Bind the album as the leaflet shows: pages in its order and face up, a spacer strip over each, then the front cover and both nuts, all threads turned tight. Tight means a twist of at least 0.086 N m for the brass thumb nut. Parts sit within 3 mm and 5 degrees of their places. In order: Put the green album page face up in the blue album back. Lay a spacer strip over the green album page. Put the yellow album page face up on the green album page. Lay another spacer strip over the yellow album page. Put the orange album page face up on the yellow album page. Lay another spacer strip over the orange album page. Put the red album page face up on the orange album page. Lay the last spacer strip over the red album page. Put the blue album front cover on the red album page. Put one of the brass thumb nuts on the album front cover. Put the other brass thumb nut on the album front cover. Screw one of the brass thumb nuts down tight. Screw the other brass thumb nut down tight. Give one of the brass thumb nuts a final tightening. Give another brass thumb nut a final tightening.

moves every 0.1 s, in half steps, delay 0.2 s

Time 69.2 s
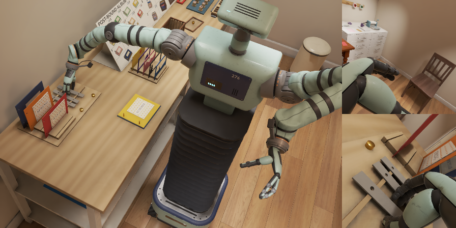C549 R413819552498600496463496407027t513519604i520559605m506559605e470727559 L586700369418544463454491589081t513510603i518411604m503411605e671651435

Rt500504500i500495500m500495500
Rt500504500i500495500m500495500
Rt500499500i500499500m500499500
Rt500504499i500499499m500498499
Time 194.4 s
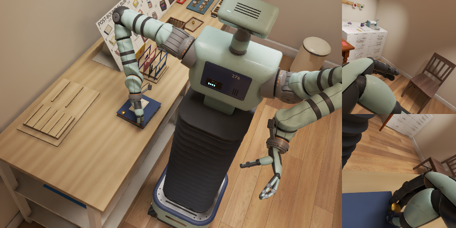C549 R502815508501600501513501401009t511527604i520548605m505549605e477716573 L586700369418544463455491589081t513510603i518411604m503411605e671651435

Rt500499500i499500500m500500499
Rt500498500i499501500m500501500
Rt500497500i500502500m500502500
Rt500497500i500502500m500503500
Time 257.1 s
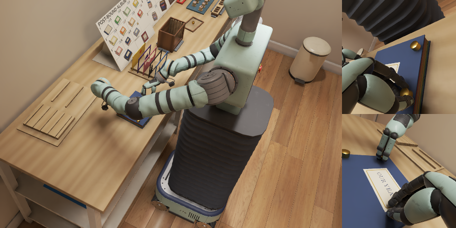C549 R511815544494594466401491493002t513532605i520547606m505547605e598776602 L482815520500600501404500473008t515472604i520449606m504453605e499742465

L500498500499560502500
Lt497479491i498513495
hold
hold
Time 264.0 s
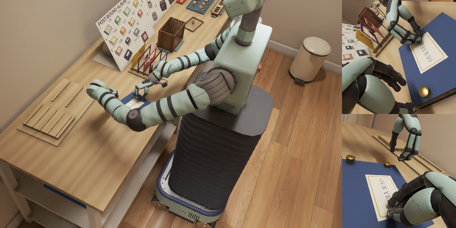C549 R501816541490592461401486494001t513533604i520546606m506546604e592775599 L468807525500600500457500410030t513482604i520440606m505440605e502745452

R502516501m499503503
Rt499498501
hold
R502516501
hold
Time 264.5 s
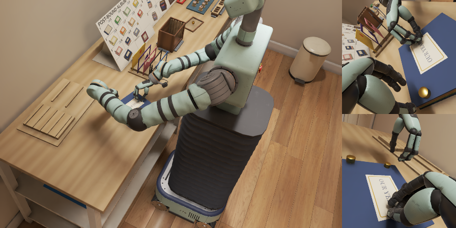C549 R501816541489591461401486494001t513533604i520546606m505546604e592775599 L468807525500600500457500409030t513482604i520440606m505440605e502745453

Rt500498501m500504504 L507504498t500499500i500501500
L520516490
Rm500505504 L524526488t501500500m500501500
L516530492t500495499i500503499m500503499
L504526498t500499500i500501500m500502500
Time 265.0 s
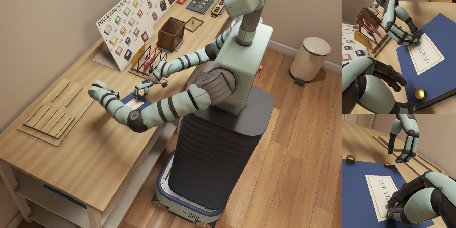C549 R501815541489591461401486494001t513532605i520546606m505545604e592775599 L470809524500600500458500409029t513481604i520440606m505440605e503746451

Rt500498500m501506504 L500512500t500496499i500502499m500502499
Rm501507504 Lt500493498i500504499m500503499
Lt500500501i501500500m501500500
Rt499498500m500508504 Lt500502501i500499501m500499501
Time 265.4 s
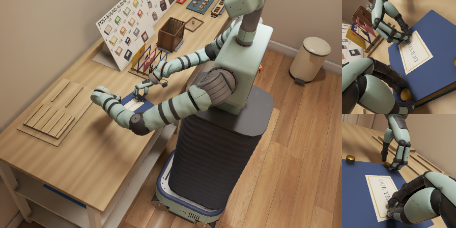C549 R501815541489591461401486494001t513532605i520546606m505545605e592775599 L472815523500600500457500409025t513479604i520442605m505442605e505749451

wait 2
Rm500509505
hold
Rt499498501
Rm500510505
Rm500510506
Rt499497501 Lm500501500
Rm501510506
Rm501511506 L499500502498494499500
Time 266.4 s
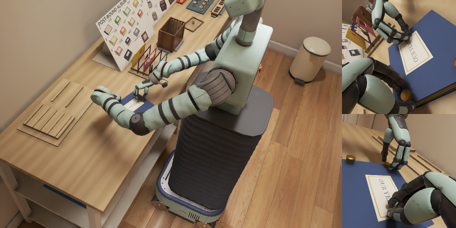C549 R501815541489591461401486494001t513533604i520546606m505545604e592775599 L473815523500600500457500409024t513479604i520442606m505442605e505749451

L499502502498458499500
Rm501512506 L500500500500422500500
L500498497502438501500
Rm500513506 L501498498502474501500
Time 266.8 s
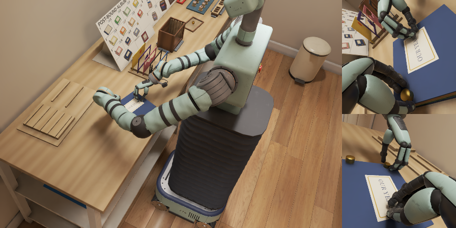C549 R501815541489591461401486494001t513532605i520546606m505545605e592775599 L472815523500600499478499402024t513479605i520442606m505443605e506750448

L500498500
Rm500513506 L499498502t500498500i500503500m500503500
Lt500495500i500506500m500505500
Rm500514506 Lm500505500
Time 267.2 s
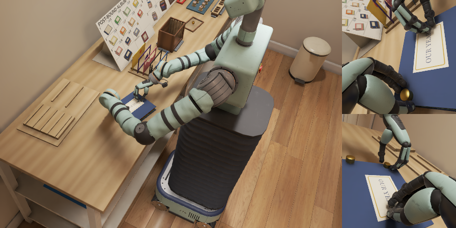C549 R501815541489591461401486494001t513532605i520546606m505545605e592775599 L472815523500600500498500400023t513479605i520443606m505443605e510752443

Lt500495500i500506500m500505500
Lt500495500i500506500m500505500
Rm501514506 Lt500501500m500505500
Lt500498499i500503499m500501499
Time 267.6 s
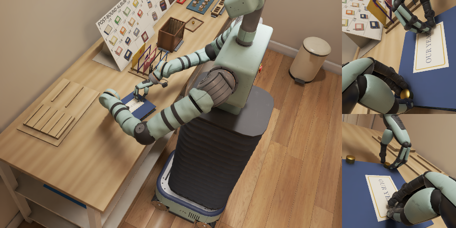C549 R501815541489592461401485494001t513532605i520546606m505546605e592775599 L472815523500600500498500400014t513475605i520448606m505449606e510752443

Rm501515506 Lt501490497i499506498m500504498
Lt502480493i498509496m500507496
Lt502475490i498512495m500510495
Rt499497500 Lt502477491
Li498512495m499510495
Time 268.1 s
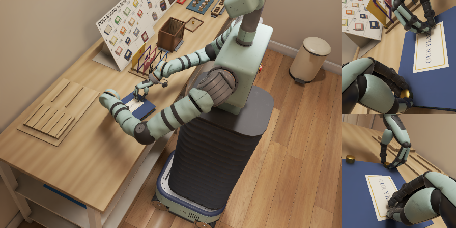C549 R501815541489592461401486494002t513532605i520546606m505546605e592775599 L472815523500600500498500400010t513473604i520450606m505451605e510752443

Rm501516506
L500498500
hold
L499498502
Rt499498501
L499498502500506500500
Rt499499501 L500500500500542500500
L500500500500580500500
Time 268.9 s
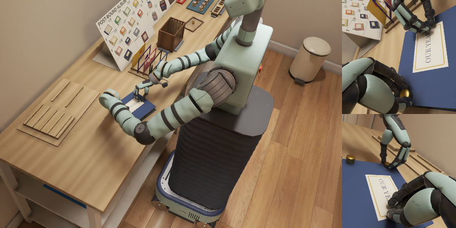C549 R502815541489592461401486494003t513531604i520546606m505546605e592775599 L472815523500600500498500400009t513473604i521451605m505451605e510753443

R500518500m500516507 L499498502501562498500
L499496502501524498500
Rm500516506
hold
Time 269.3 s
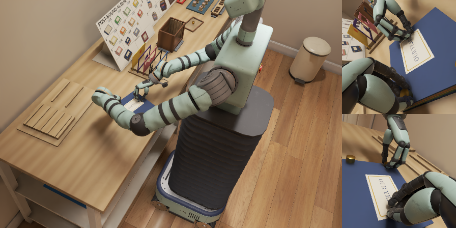C549 R502815541489591461401486494002t513532605i520546606m506547605e592775599 L472815523500600500460500409009t515473604i521451605m504452604e505749451

Lt499482493i497510496m500506497
Lt499493498i499504499m500503499
Rt499498500 Lt500501500i500499500m500499500
Lt500501500
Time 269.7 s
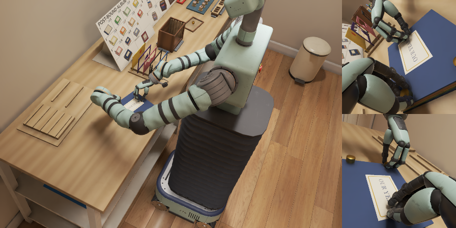C549 R502815541489592461401486494002t513532605i520546606m505547605e592775599 L472815523500600501458500409009t515473604i521450605m504452604e504748451

Lt500501500i500498500m500498500
Lt500502500i500498500m500498500
Rm501516507 Lt499504500i500494500m500494500
Lt498505500m501492500
Lt498503500i499496500m501494500
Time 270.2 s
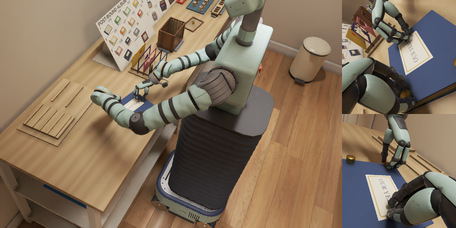C549 R502815541489592461401486494002t512532604i520546606m505547605e592775599 L472815523500600500458500409014t516475604i521448606m504450605e504748451

Lt498501500
hold
Rt500499500
hold
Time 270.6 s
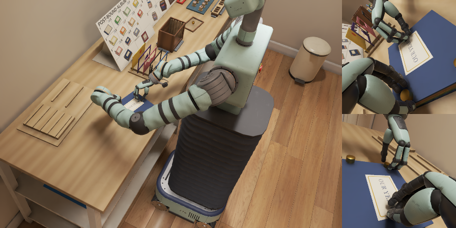C549 R502815541489591461401485494003t513531604i520546606m505547605e592775599 L472815523500600500458500409024t513479605i520443606m505443605e504748451

L499500502
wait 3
Rt500500501 L498498499500498500500
L498498499498474499500
Rt500501500 L500498500498446499500
L498498499500434500500e532526454
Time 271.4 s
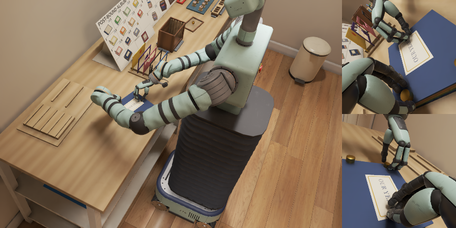C549 R502815541489591461401485494003t513531604i520546606m505547605e592775599 L472815523500600500458500409024t513479605i520443606m505443605e504748451

L498498499502436501500
Rm500516506 L499498502502458501500
hold
L499500502
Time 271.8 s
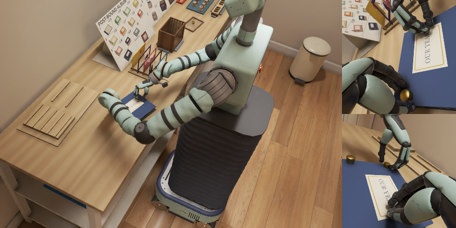C549 R502815541489592461401485494002t513532605i520546606m506547605e592775599 L472815523500600500502500400024t513479605i520443606m505443605e510753442

hold
hold
hold
L498500499
L498502499
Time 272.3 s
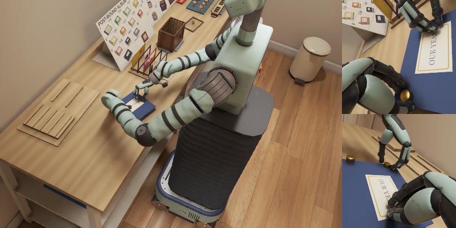C549 R502815541489591461401485494002t513532605i520546606m505547605e592775599 L472815523500600500508500400024t513479605i520443606m505443605e511753441

hold
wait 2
L497498500
L496498502t500496500i500504500m500502500
Lt500494500i500506500m500504500
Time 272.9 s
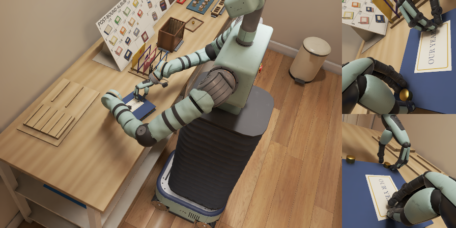C549 R502815541489591461401485494002t513532605i520546606m505547605e592775599 L472815523500600500508500400024t513479605i520443606m505443605e511754441

Li500506500
Lt500495500i500506500m500504500
Lt499500500i500506500m500504501
Rm501517506 Li500502499m500504500
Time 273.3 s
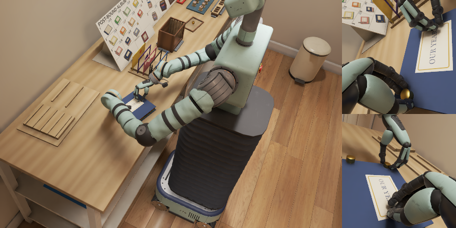C549 R502815541489591461401485494002t513532605i520546606m505547605e592775599 L472815523500600500508500400016t513475605i520448606m505446605e511753442

Lm500505500
Lm500506500
hold
Lt501493498i499503499m500501498
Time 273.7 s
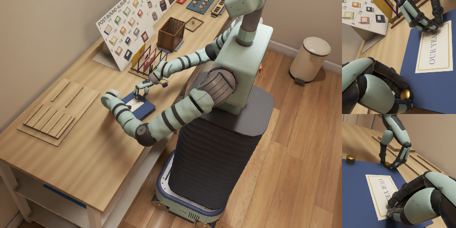C549 R502815541489591461401485494002t513532604i520546606m505547605e592775599 L472815523500600500508500400014t512476605i520450606m505450605e511754442

Rm500516507 Lt501485496i498507498m500504497
Lt502481494i498509497m500506496
Lt501483495
hold
L499498502500504500500m500507497
L499498502500528500500t501483494i498509497
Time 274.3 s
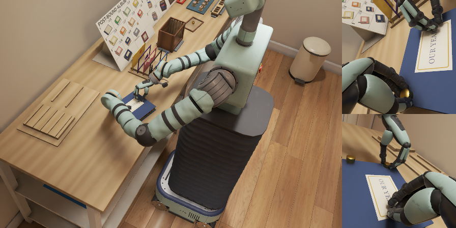C549 R502815541489592461401485494002t513532604i520546606m505547605e592775599 L472815523500600500508500400010t513473604i520450605m505452605e511754442

L499500502498554499500m499507496
L500500500498566499500i498510496
L500498500500564500500t501482493i499511496m500507496
Rm501517507 L500498500500540500500t500484494m500505497
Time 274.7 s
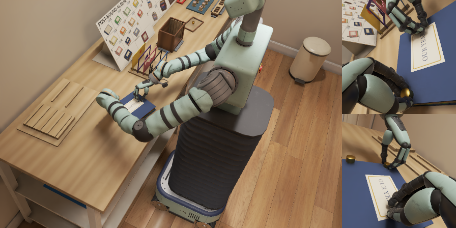C549 R501815541489592461401485494001t513532604i520546606m505546605e592775599 L472815523500600500474500403009t514473604i519449605m504453604e506750448

Lt498483494m500504498
Lt497481493i498512496m500505498
R503516500 Lt497479492i497513495
hold
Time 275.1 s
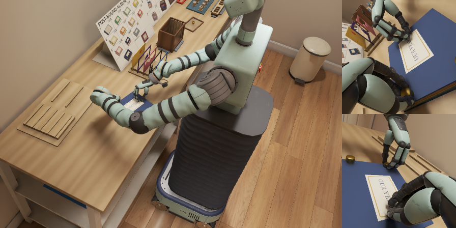C549 R501815541489591461401485494001t513532604i520546606m505546605e592775599 L472815523500600500458500409008t516473604i521449605m504455603e504748452

L500498500500500500500t498479491
Li498514495
hold
hold
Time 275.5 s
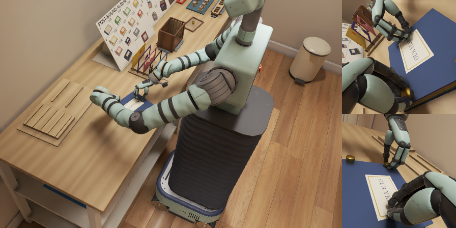C549 R502815541489591461401486494002t513532604i520546606m506547605e592775599 L472815523500600500458501409007t512472604i520449605m505455604e504748452

Rm500517506 Lt501483494i497512496
Lt501493498i498505498m500502499
Lt501500500i500499500m500499500
Lt500501500i500499500
Lt500501500i500498500m500498500
Lt500501500i500498500m500497500
Lt500504500i500495500m500494500
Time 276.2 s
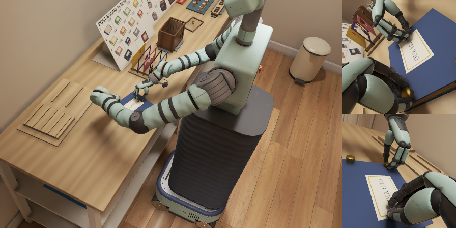C549 R502815541489591461401486494002t513532604i520546606m505547605e592775599 L472815523500600500458500409011t512474604i521448606m505454604e504748452

Lt500506500i500495500m500489501
Lm500488501
Lt501502500i500499500m500493501
Lm500499501
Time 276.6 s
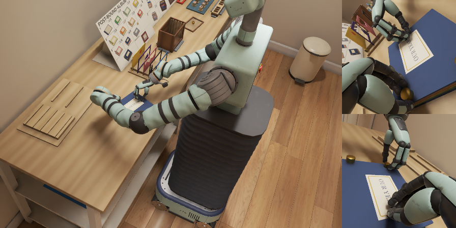C549 R502815541489592461401485494002t513532604i520546606m505547606e592775599 L472815523500600500458500409023t512479604i520443606m505444605e504748452

Lt501499500m500501500
Rm501516506
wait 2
L507474490500494500500t500503500i499497499m500497500
L520454477500482500500
Rm500515506 L540462455498464499500t500502500i500497500m500498500
